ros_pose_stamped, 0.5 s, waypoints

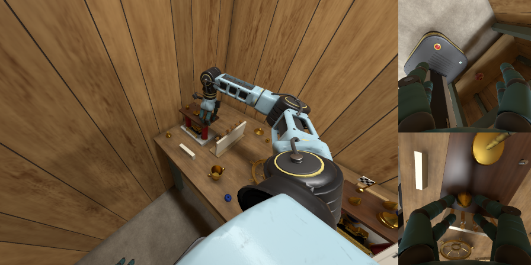R 480 -450 933, 0 0 -100, 30 -95 0, 30, tips 19 -23 131, 19 23 131, -19 23 131, -19 -23 131. L 240 171 709, 11 -37 -92, 67 -65 34, 112, tips 19 66 131, 19 -66 131, -19 -66 131, -19 66 131. Base. Head -42 45. Camera 112 -56 1374, 53 -47 -71, -67 -74 0
right_pose: {position: {x: 0.4800, y: -0.4503, z: 0.9328}, orientation: {x: 0.988, y: 0.152, z: 0.001, w: 0.001}}
right_gripper: {position: 0.0304}
right_thumb: {thumb_x: 0.0189, thumb_y: -0.0232, thumb_z: 0.1307}
right_index: {index_x: 0.0186, index_y: 0.0234, index_z: 0.1308}
right_middle: {middle_x: -0.0186, middle_y: 0.0232, middle_z: 0.1307}
right_ring: {ring_x: -0.0186, ring_y: -0.0235, ring_z: 0.1311}
left_pose: {position: {x: 0.2395, y: 0.1707, z: 0.7094}, orientation: {x: 0.909, y: 0.366, z: -0.020, w: 0.198}}
left_gripper: {position: 0.1117}
left_thumb: {thumb_x: 0.0186, thumb_y: 0.0661, thumb_z: 0.1311}
left_index: {index_x: 0.0186, index_y: -0.0661, index_z: 0.1310}
left_middle: {middle_x: -0.0186, middle_y: -0.0661, middle_z: 0.1310}
left_ring: {ring_x: -0.0186, ring_y: 0.0661, ring_z: 0.1310}
base: {forward: 0.0000, left: 0.0000, turn_left: 0.000}
head: {pan: -0.731, tilt: 0.784}

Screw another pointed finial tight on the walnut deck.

right_pose: {position: {x: 0.4905, y: -0.4625, z: 0.9328}, orientation: {x: 0.822, y: 0.569, z: 0.001, w: -0.002}}
right_gripper: {position: 0.0305}
right_thumb: {thumb_x: 0.0189, thumb_y: -0.0229, thumb_z: 0.1304}
right_index: {index_x: 0.0186, index_y: 0.0231, index_z: 0.1307}
right_middle: {middle_x: -0.0186, middle_y: 0.0233, middle_z: 0.1307}
right_ring: {ring_x: -0.0186, ring_y: -0.0229, ring_z: 0.1309}
left_pose: {position: {x: 0.2400, y: 0.1707, z: 0.7092}, orientation: {x: 0.909, y: 0.365, z: -0.018, w: 0.200}}
base: {forward: 0.0002, left: -0.0001, turn_left: 0.001}
